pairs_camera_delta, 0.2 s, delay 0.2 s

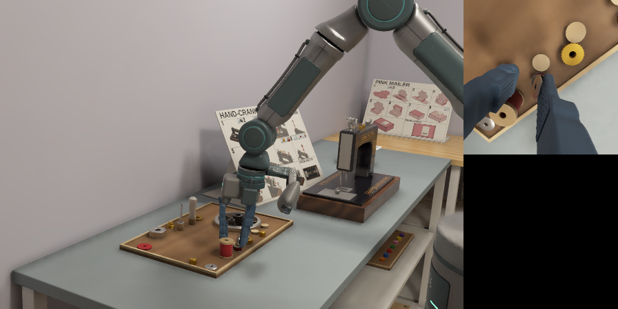R 19 197 1298, -16 96 22, 99 15 6, 27. Base. Camera 521, 5 -97 -23

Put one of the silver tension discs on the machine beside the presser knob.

position x=+9 y=+2 z=+1 rotation rx=+0.4 ry=+3.0 rz=-12.6 grip=+3
